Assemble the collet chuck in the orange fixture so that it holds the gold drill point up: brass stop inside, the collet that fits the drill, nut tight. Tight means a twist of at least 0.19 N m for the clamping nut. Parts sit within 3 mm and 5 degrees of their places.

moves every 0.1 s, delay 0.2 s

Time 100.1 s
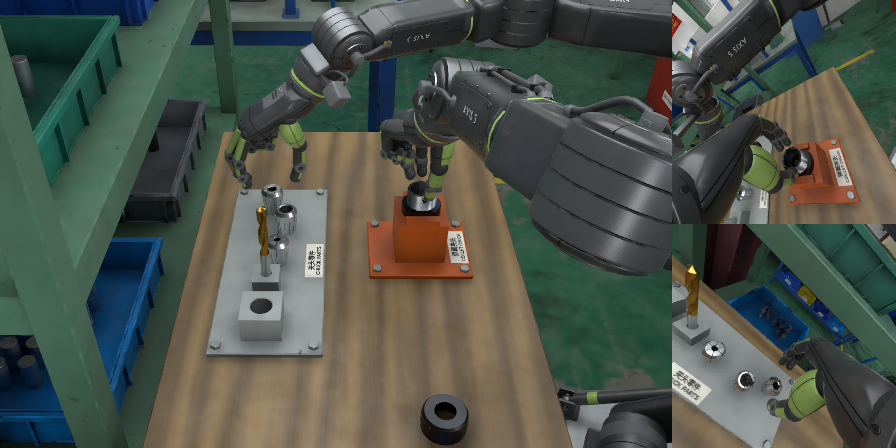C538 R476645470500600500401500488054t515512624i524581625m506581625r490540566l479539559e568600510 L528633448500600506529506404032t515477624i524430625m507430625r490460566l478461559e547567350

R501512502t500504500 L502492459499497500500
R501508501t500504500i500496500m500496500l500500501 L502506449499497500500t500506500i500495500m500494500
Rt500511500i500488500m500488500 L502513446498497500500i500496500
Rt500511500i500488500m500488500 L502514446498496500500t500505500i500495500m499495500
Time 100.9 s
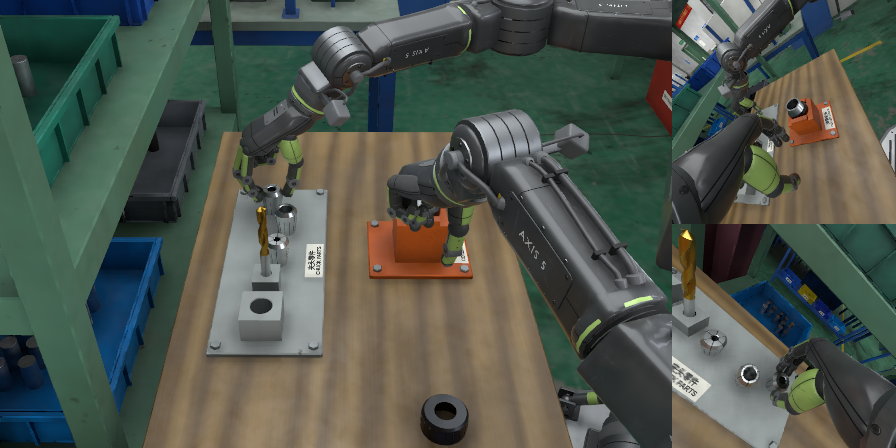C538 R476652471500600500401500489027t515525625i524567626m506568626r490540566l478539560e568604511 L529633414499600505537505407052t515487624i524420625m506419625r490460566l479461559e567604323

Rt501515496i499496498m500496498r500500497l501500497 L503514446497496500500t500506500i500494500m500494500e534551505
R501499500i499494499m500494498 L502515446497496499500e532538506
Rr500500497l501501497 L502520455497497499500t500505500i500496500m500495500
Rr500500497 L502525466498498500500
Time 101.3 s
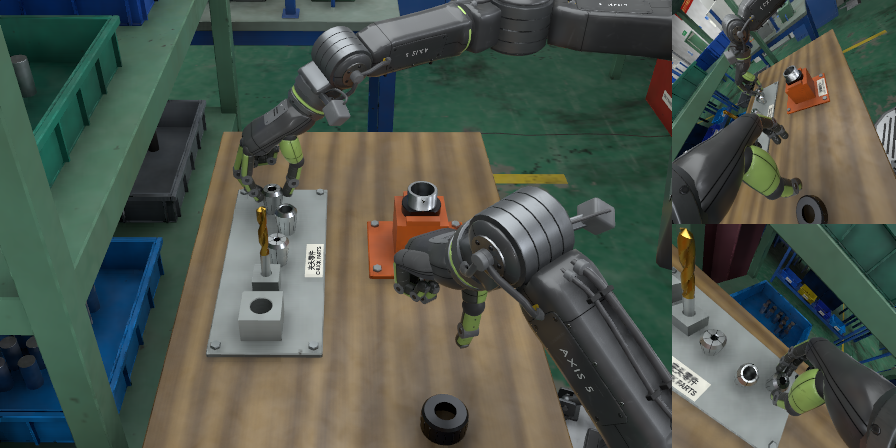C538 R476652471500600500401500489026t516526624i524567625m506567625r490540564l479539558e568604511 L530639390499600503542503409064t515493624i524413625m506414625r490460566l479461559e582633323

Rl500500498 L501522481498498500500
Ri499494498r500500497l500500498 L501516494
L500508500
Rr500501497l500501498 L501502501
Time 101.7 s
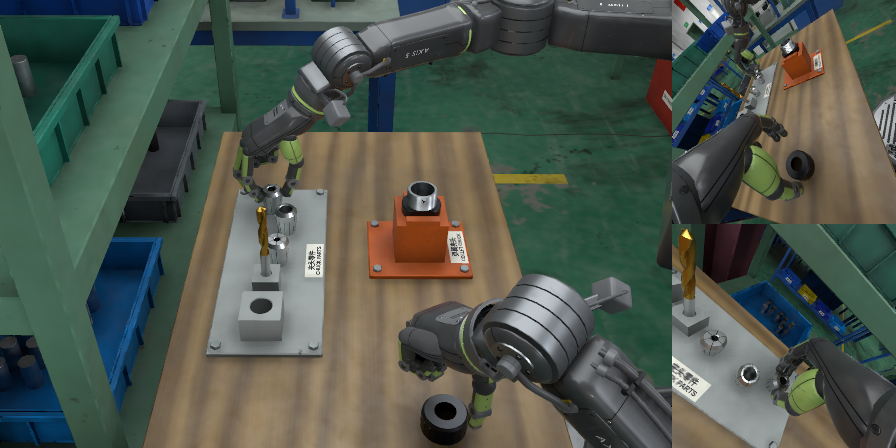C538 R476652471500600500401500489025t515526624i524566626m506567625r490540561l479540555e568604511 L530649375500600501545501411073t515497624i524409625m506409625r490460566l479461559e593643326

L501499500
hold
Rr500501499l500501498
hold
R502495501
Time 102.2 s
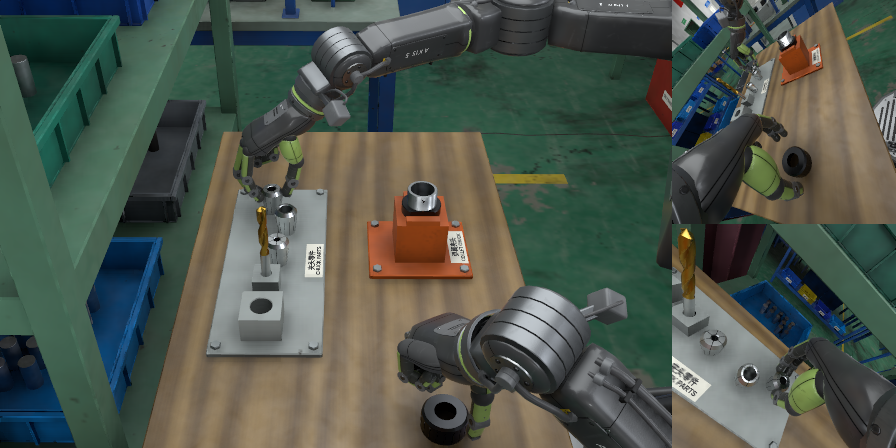C538 R476652471500600500401500489025t515526624i524566625m506567625r490541557l478541552e568604511 L530651375500600500545500411073t515497624i524409625m506409625r490460566l479461559e594644326

R502489501r499501499
R502477500
R504464499
R515459495
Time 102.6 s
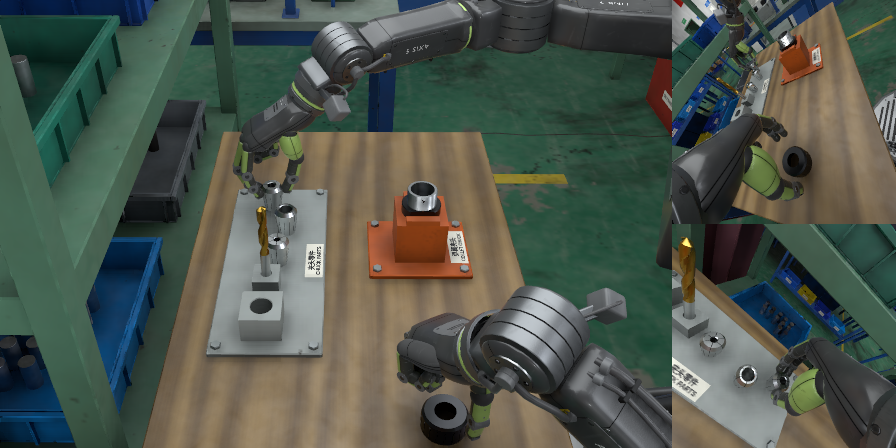C538 R477649471500600500401500489025t515526624i524566625m506567625r490542556l478542551e568603511 L530651375500600500545500411073t515497624i524409625m506409625r490460566l479461559e594644326

R530462490
R542469485
R549478482
R551483481e509489519
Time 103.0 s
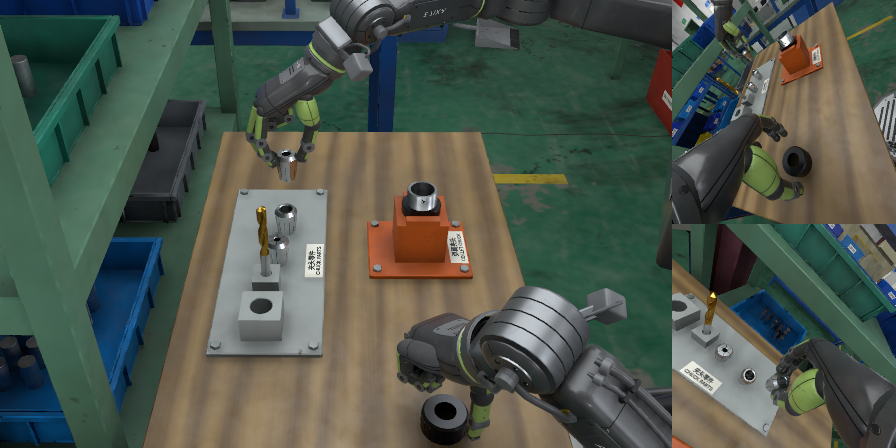C538 R485634468499600500401500489025t515526624i524566625m506567625r490542556l478542551e570594516 L530651375500600500545500411073t515497624i524409625m506409625r490460566l479461559e594644326

R552484481e508488514
R552484480
R552484480
R549485481
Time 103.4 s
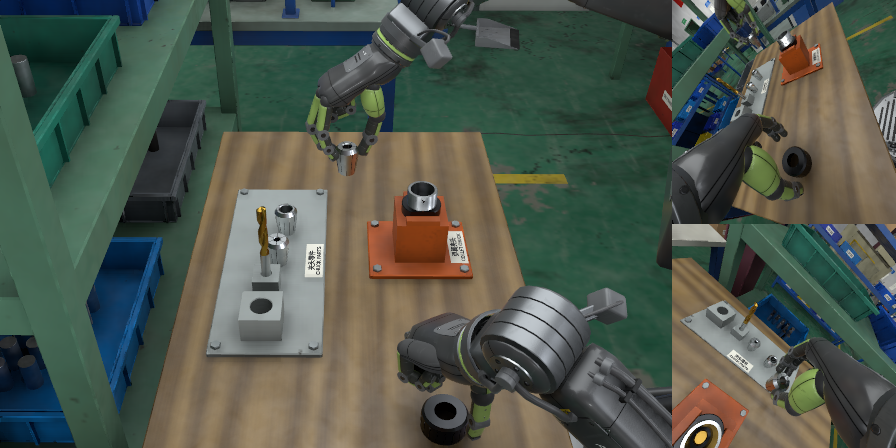C538 R506626459499600500401499489025t515526624i524566625m506567625r490542556l478542551e574587525 L530651375500600500545500411073t515497624i524409625m506409625r490460566l479461559e594644326

R545488484
R534496488
R518505494
R505509498
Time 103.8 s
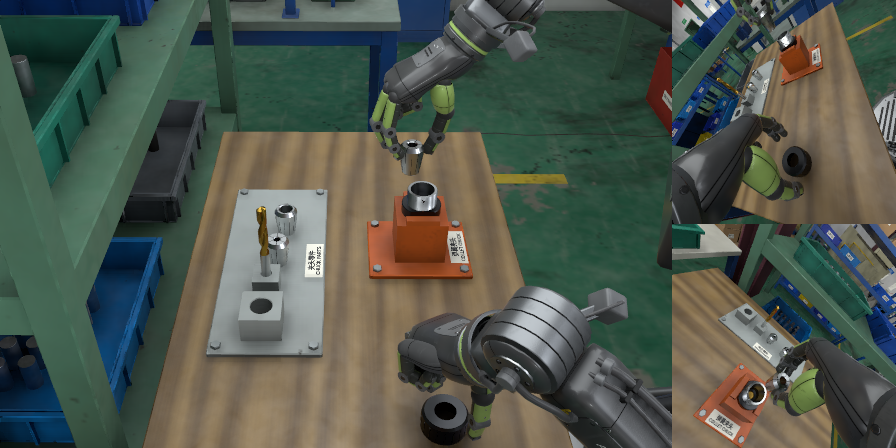C538 R526621451499600500401499489025t515526624i524566625m506567625r490542556l478542551e577581527 L530651375500600500545500411073t515497624i524409625m506409625r490460566l479461559e594644326

R501505500
hold
hold
R501501500t502514496i499493498m499492497r500501500 L500503501
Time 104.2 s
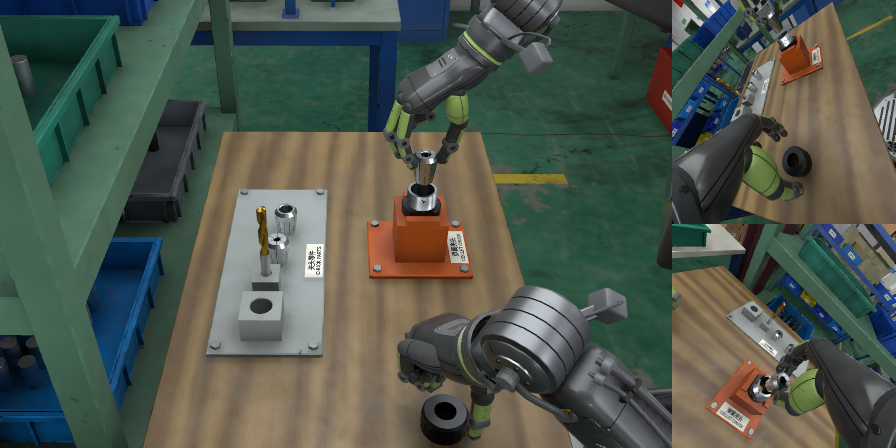C538 R529624450500600500401500489025t515526624i524566625m506567625r490542556l478542551e577581527 L530651375500600500545500411073t515497624i524409625m506409625r490460566l479461559e594644326

R500505499t502518495i499491498m499490496 L500507501t500498500i500501500
R500509499t502519495 L500512501t501494500i500503500m500503500r500500499l500500499
R501511500500500501500i499490497 L500516501t500497500i500502500r499500500l501500500
R501512501 L500514501t500495500i500503500
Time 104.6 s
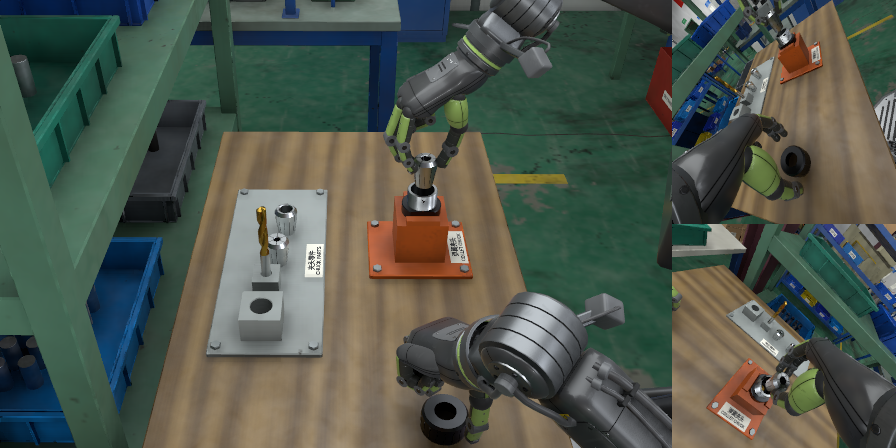C538 R529626450500600500401500489024t516527624i524566625m506567625r490543556l478542551e576582526 L530654375500600500545500411072t515497624i524410625m506409625r490460566l478461559e595645326

R501512501 L500509501t500494500i500506500m500505500r500500501l500500501
R501509501 L500504500t500488500i500513500m500512500
R501507501t501515496i499493498m500493497 Lt500488500i500512500m500512500
R501504501t500505499i500498499m500497499 Lt500490500i500512500m500512500
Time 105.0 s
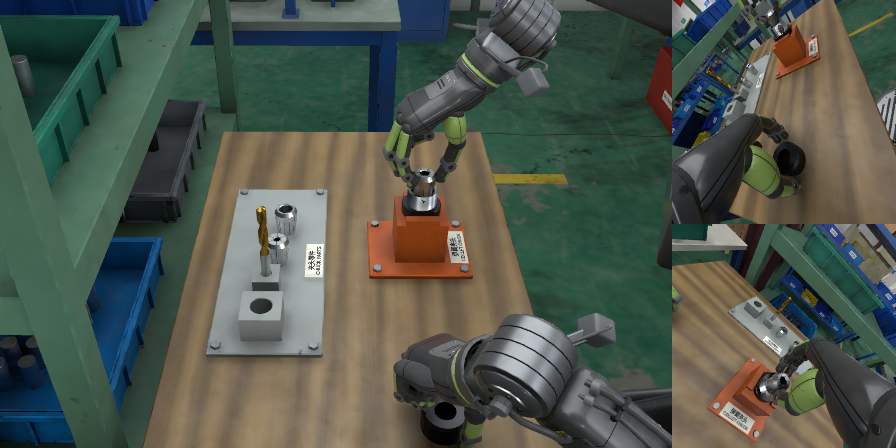C538 R529631449499600500401499489024t516527624i524565625m505566625r490543556l478542551e576584527 L530659375500600500545500411060t515490624i524415625m506414625r490460566l479461560e597647328

Rt500499500i500501500m500501500 Lt500502500i500504500m500505500
Rt500497500i500503500m500503500 Lt501495499i499503499m500501499r500500498l501500499
Rt500495500i500505500m500505500 L501499501t501485498i499505499m500503498r500500497l501500497
Rt500492500i500510500m500508500r500499502l500498504 Lt502479496i499507499m500505498
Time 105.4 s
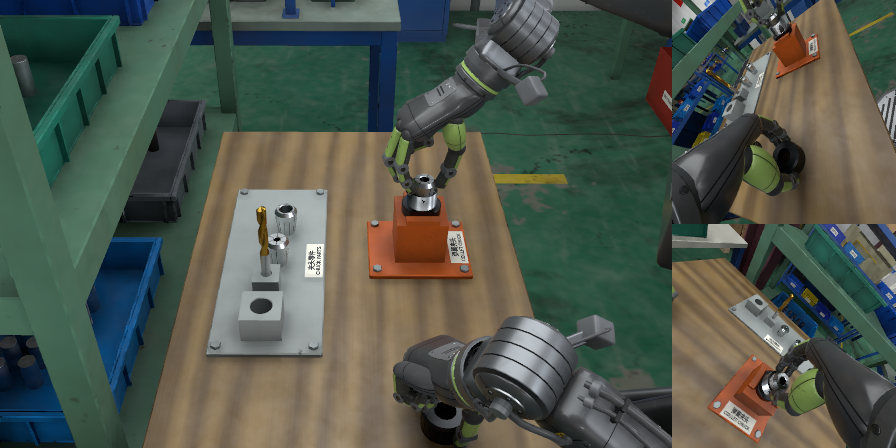C538 R529633450499600500401499489027t515525624i524567625m506568625r490543556l478542551e575586527 L530659375500600500545500411045t515485625i524425626m506425626r490460566l478461560e597647328

Ri500508500r500498506l500499503 Li499508499m500507498r500500497l501500497
Rm501504500r500499504l501498506 Lt502480496i499513498m500510498r500500497l501500497
Rt500499500i499501500l501499504 Lt501481496m500511498r500500497
Rr500500502l500500503 Lr500500497l500500498
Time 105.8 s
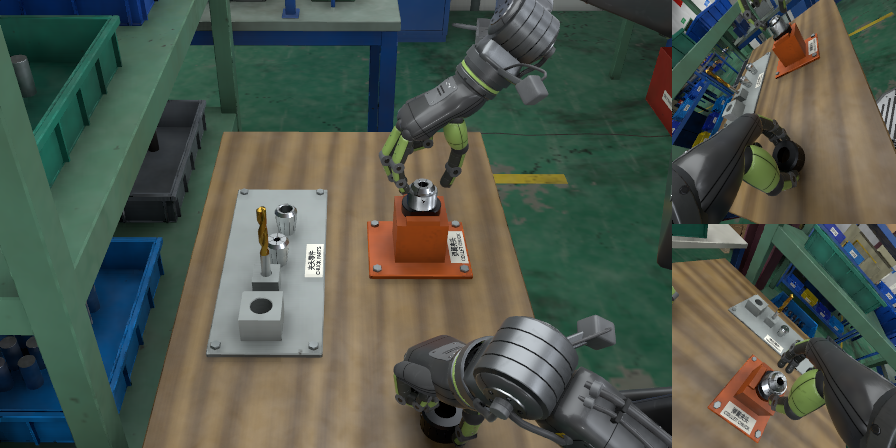C538 R529633450499600500401499489043t515518624i524576625m506576625r490541560l478540554e575586527 L530660375500600500545500411042t515481624i524424625m506424625r490460563l479461556e597647328

Rl500500502 Lr500500497l500500498
Rr500500502
Rr500500502 Lr500499498l500499498
Rr500500502l501500501
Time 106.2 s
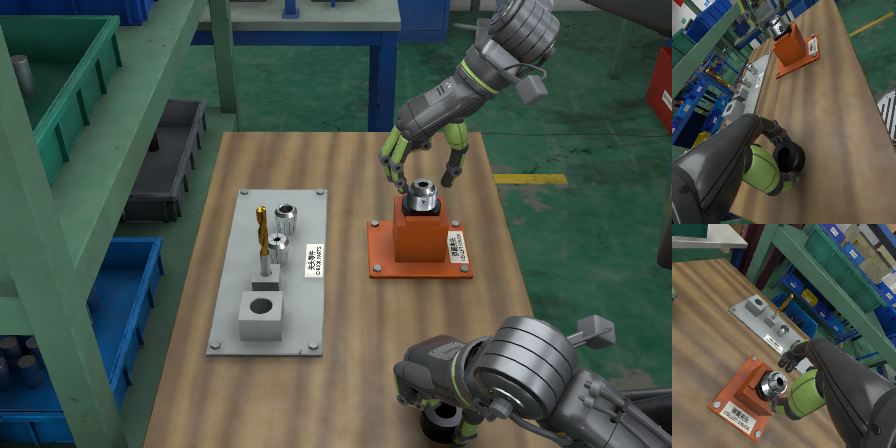C538 R529633450499600500401499489044t515517624i523576625m507576625r490541563l478539558e575586527 L530660375500600500545500411042t515482624i524425625m506425625r491460559l479461553e597647328

Rr500500502
Lr499499499l500499499
Rr500499501
Rr500499501
Lr500499499l500499499
R500499501
hold
Lt502480496r500498499
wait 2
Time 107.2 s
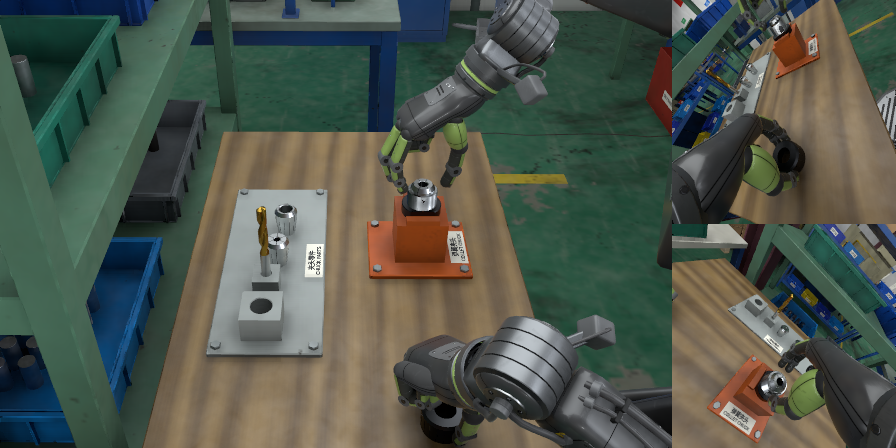C538 R529633450499600500401499489044t515517624i523576625m507576625r490540566l479539559e575586527 L530660375500600500545500411042t515482624i524425625m506425625r490457556l478458551e597647328

R500494501 L501493501
R500487503 L501486502
R497481514 L501478511500499500500
R493479527 L500473522500498500500
R489477539 L500472536500496500500
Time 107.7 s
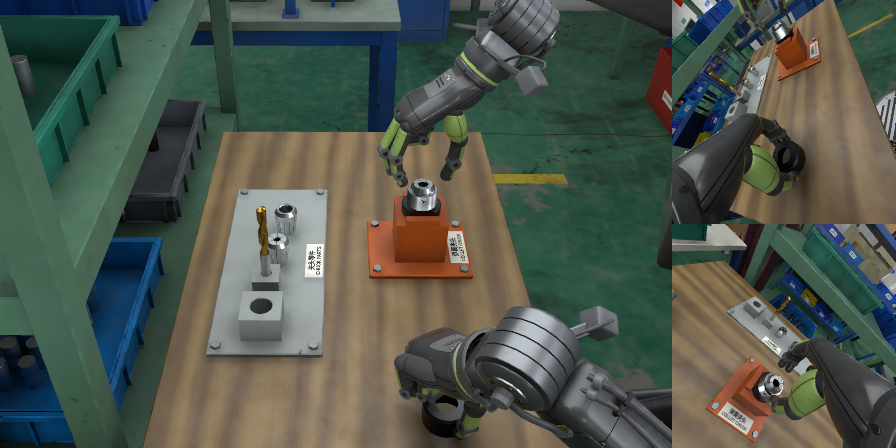C538 R528630450499600500401499489044t515517624i523576625m507576625r490540566l479539559e576584527 L530656376500600500545500411042t515482624i524425625m506425625r490457555l478458551e596646327

R487478545 L500475545500494500500
R487478547 L500476548500493500500
R487478546500500499500 L500476549500493500500
R488480542 L500476548501494500500
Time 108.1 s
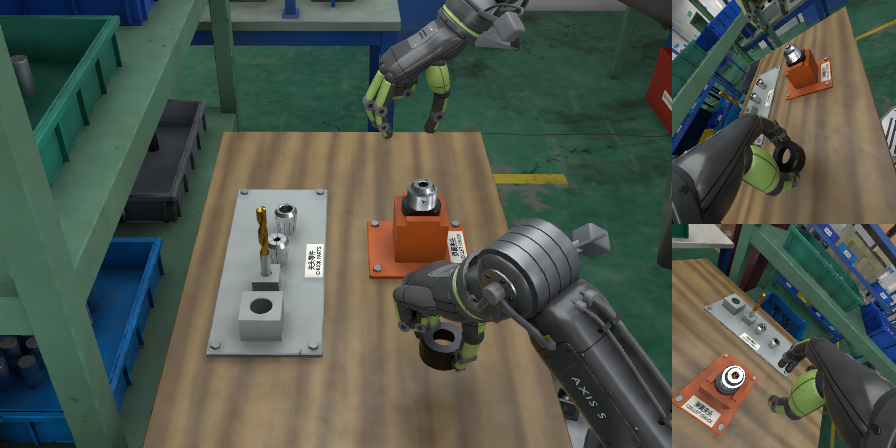C538 R523620467499600500401499489044t515517624i523576625m507576625r490540566l479539559e582582537 L529645392500600500551500414042t515482624i524425625m506425625r490457555l478458551e585638324

R490482536 L500476548501494500500
R494488526 L501476548501493500500
R497492517 L501476548501493501500e473406524
R499496508 L501476548501493501500e476419537
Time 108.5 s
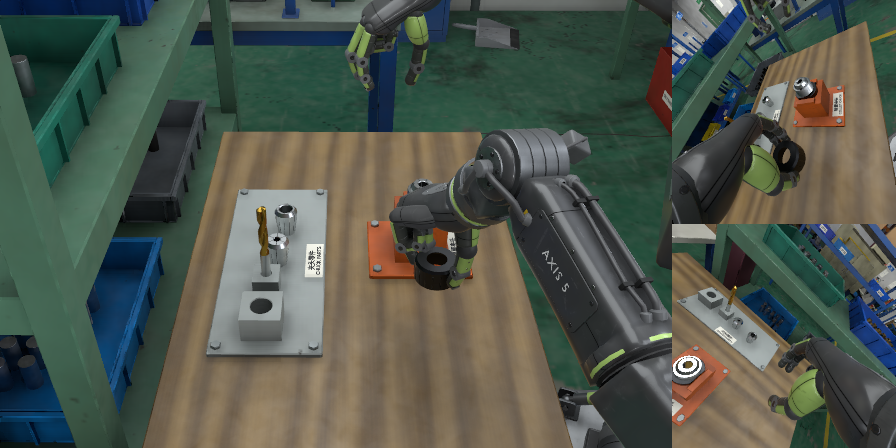C538 R518612484500600500401500489044t515517624i523576625m507576625r490540566l479539559e589582545 L529635412501600499559499420042t515482624i524425625m506425625r490457555l478458551e568608322

L501476550501494500500e478429546
L500476550501494500500
L501478548501494500500
L502492540501495500500
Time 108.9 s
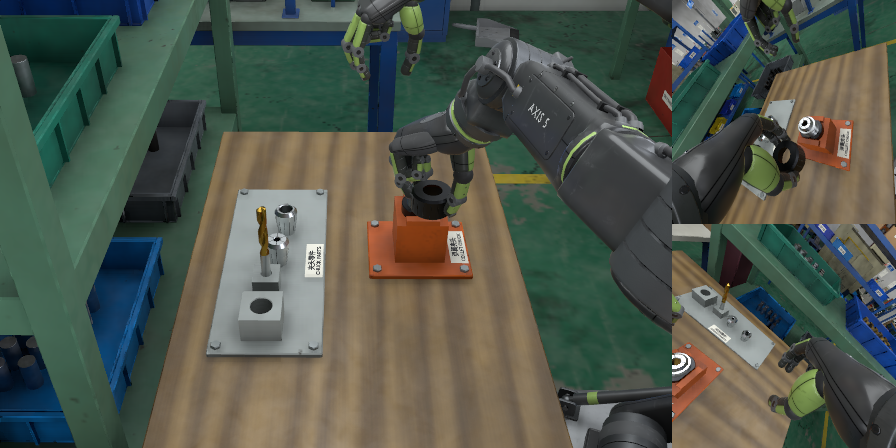C538 R517611487500600500401500489044t515517624i523576625m507576625r490540566l479539559e590582547 L529626433500600499567499426042t515482624i524425625m506425625r490457555l478458551e557571337

L501506529501496501500
L500512516
L501511505501499500500
L501506500
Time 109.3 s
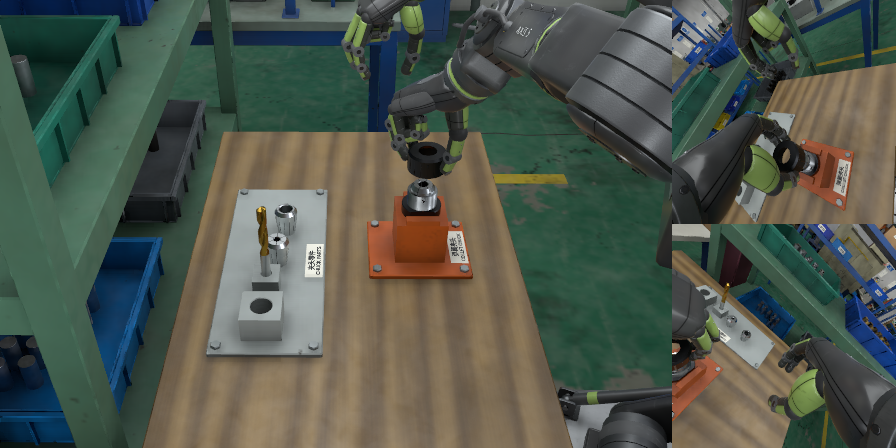C538 R517611488500600500401500489044t515517624i523576625m507576625r490540566l479539559e590582547 L529625449500600499572499431042t515482624i525425625m506425625r490457555l478458551e552554357

L501501499
L501499500
hold
hold
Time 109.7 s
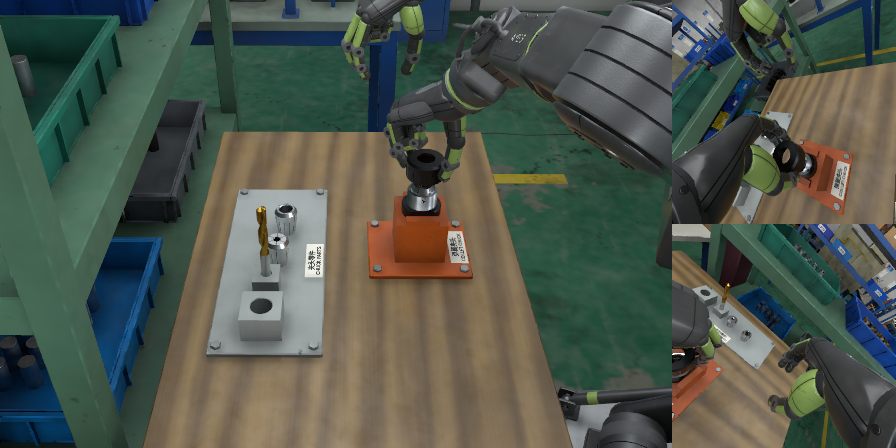C538 R517611487500600500401500489044t515517624i523576625m507576625r490540566l479539559e590581547 L529627449500600500573500431042t515482624i525425625m506425625r490457555l478458551e551554359

L501501500501500501500
L500503499501500502500
L500506499
L501509499
L501511500
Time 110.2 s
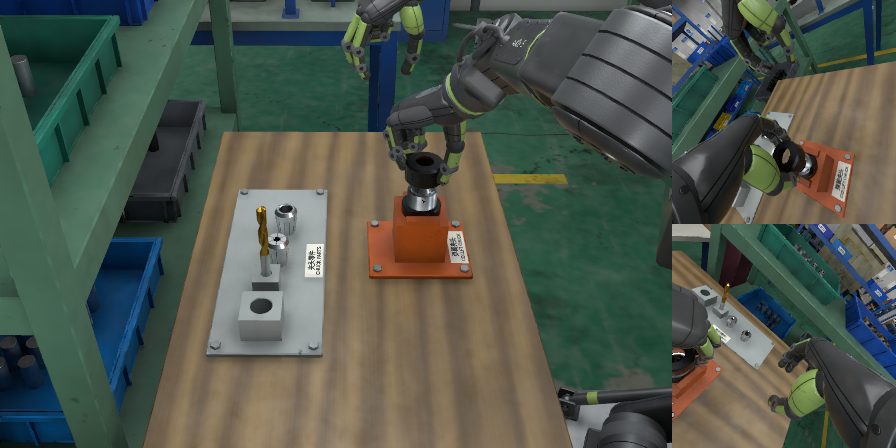C538 R517611487500600500401500489044t515517624i523576625m507576625r490540566l479539559e590582547 L529629449499600501573501431042t515482624i525425625m506425625r490457555l478458551e550554359

L501511500
L501509500
L501505500500501501500
L501502501500506501500
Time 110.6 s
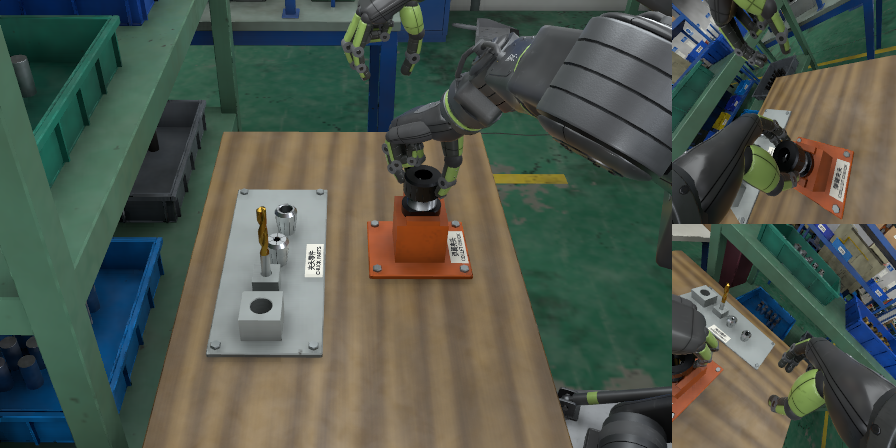C538 R517611487500600500401500489044t515517624i523576625m507576625r490540566l479539559e590582547 L529634448499600501573501431042t515482624i525425625m506425625r490457555l478458551e548556360

L501500500500512500500e498509491
L501500500499519500500
L501500500499525500500
L501500500500529500500e495520485
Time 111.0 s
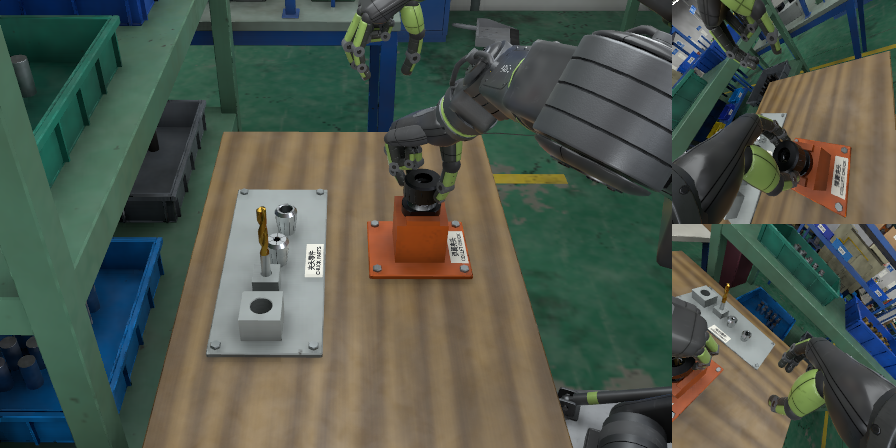C538 R517611487500600500401500489044t515517624i523576625m507576625r490540566l479539559e590581547 L529635448498600501563501423042t516482624i524425625m506426625r490457555l478458551e547558359

L501500500500531500500t500479496m500508498e490529485
L501500500500533500500
L501500500500534500500
L502500500500530500500
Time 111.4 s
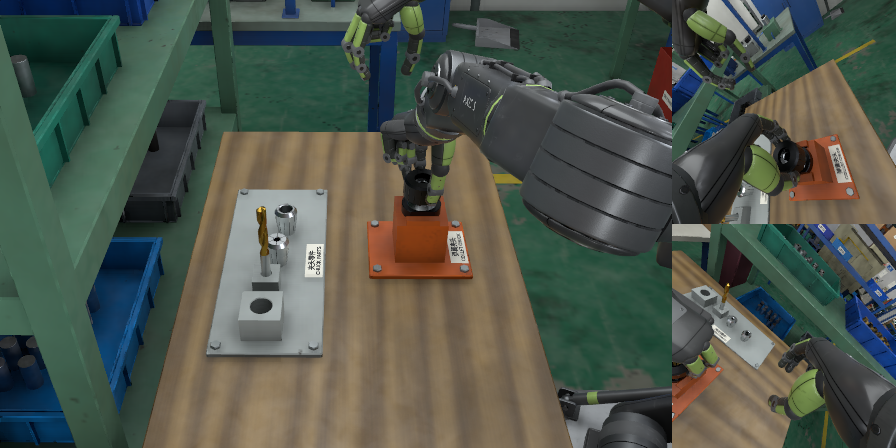C538 R517611487500600500401500489044t515517624i523576625m507576625r490540566l479539559e590581547 L529635448498600500524501403042t516482624i524425625m506426625r490457555l478458551e545566353

L502500500500524500500
L502500500500517500500e494505506
L501500500500511500500
L501499500499505500500
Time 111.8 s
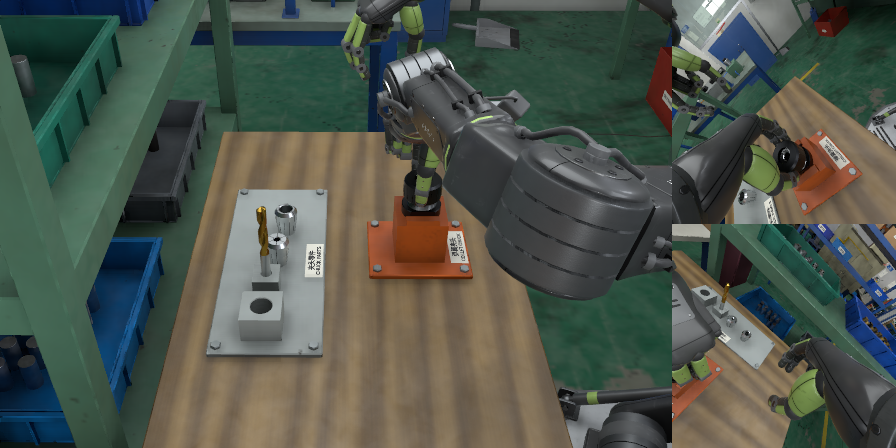C538 R517611487500600500401500489044t515517624i523576625m507576625r490540566l479539559e590581547 L529635449499600501483501401042t515482624i524425625m506426625r490457555l478458551e540575353

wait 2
L501500500t500487498i499507499m500505499
Lt500498500i500501500m500501500
Lt500502500i500498500m500498500
Lt500504500i500496500m500496500
Lt500507500i500493500m500492500r500501501l500501501
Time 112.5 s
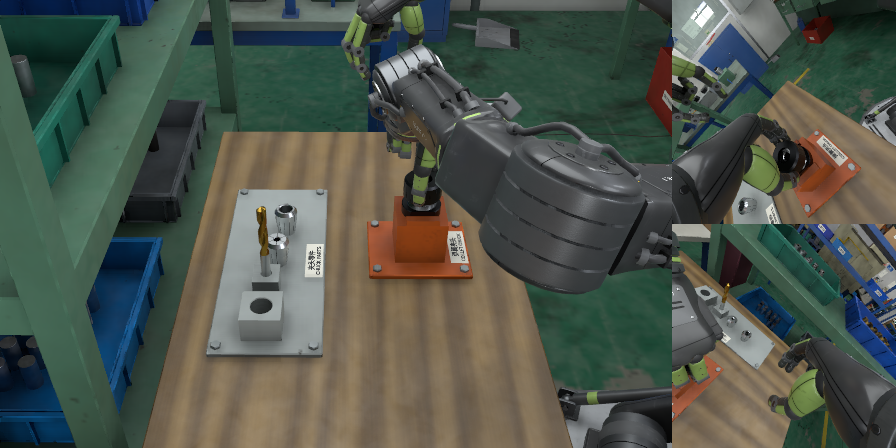C538 R517611487500600500401500489044t515517624i523576625m507576625r490540566l479539559e590581547 L529635449499600501477500403044t515483625i525424626m506425626r490457555l478458551e539575354

Lt500510500i499489500m500489500r500501502
Lt500507500i499492500m500492500r500502506l500501504
Li499496500r500501504l501503505
Lr500502507l501502506
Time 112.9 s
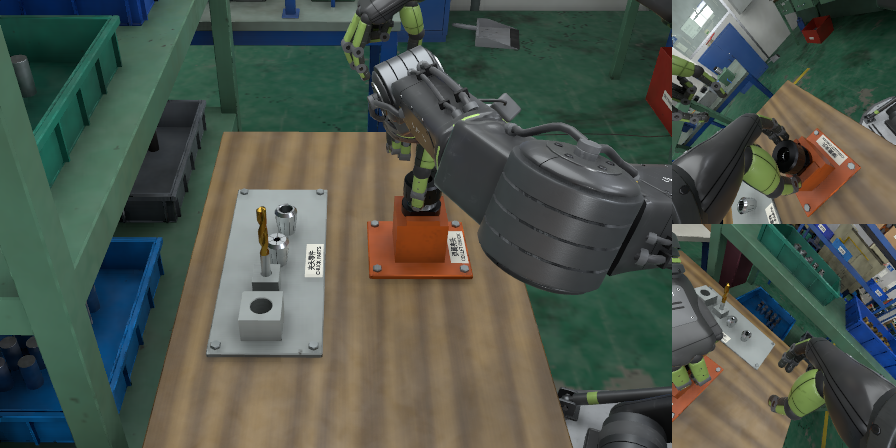C538 R517611487500600500401500489044t515517624i523576625m507576625r490540566l479539559e590582547 L528635448499600500477500403062t515492625i524414626m506415626r490458557l478459551e539575354

Lr500501505
L502498502i500501500r500501504l500499503
L504496505l500500502
L503495511r500500501
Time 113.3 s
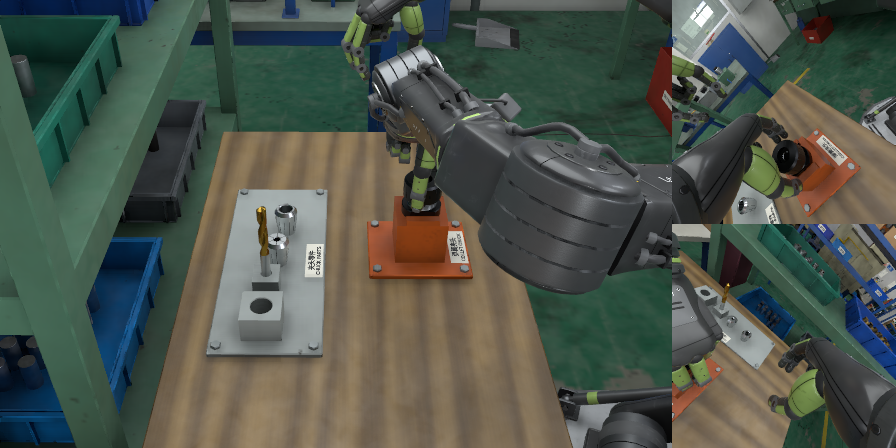C538 R517611487500600500401500489044t515517624i523576625m507576625r490540566l479539559e590582547 L528635448499600500477500403066t515494625i524413626m506413626r490460565l479461558e539575354

L496496518
L492498522
L495499524t500496500
L502499523t500491501
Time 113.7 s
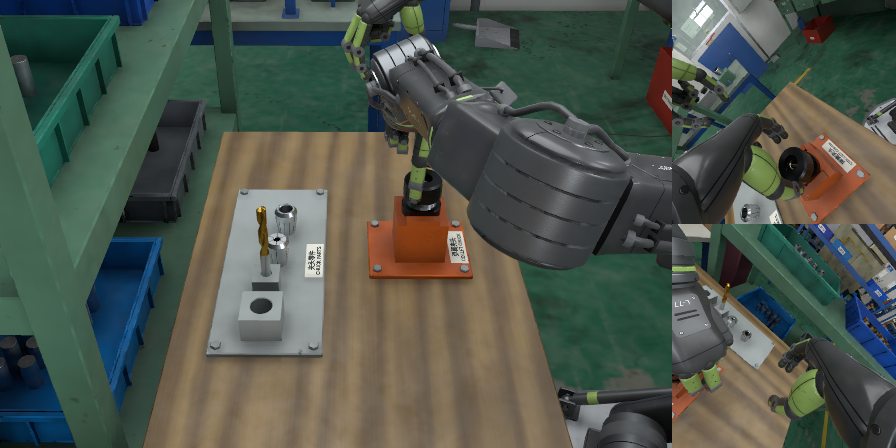C538 R517611487500600500401500489044t515517624i523576625m507576625r490540566l479539559e590581547 L527634454499600500477500403070t515499624i524413626m506413626r490460566l478461559e538573358

L512499520t503488501
R503498501 L519499514t506488501
L525499505500500500500t511488501
L525500495t514494501
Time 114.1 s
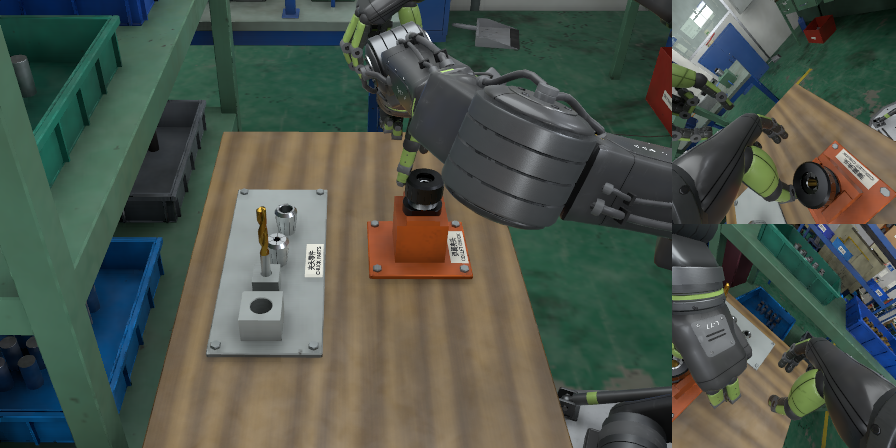C538 R517611487500600500401500489044t515517624i523576625m507576625r490540566l479539559e590582547 L528634462498600500476500403067t505496623i524413626m506413626r490460566l478461559e535571367

L520501486t513502501
L511501480t509508501
L501501478t505511500
L492501479t500512500
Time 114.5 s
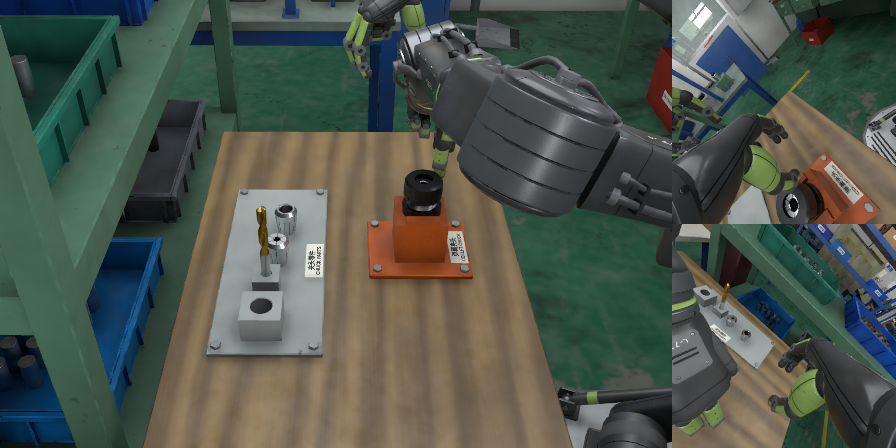C538 R518611488500600500401500489044t515517624i523576625m507576625r490540566l479539559e590581547 L537634461498600500476500403053t519481624i524413626m506413626r490460566l478461559e537568366

L485501485t496511500
L482500493t495508500
L480499503t494505500
L483499511t492500500
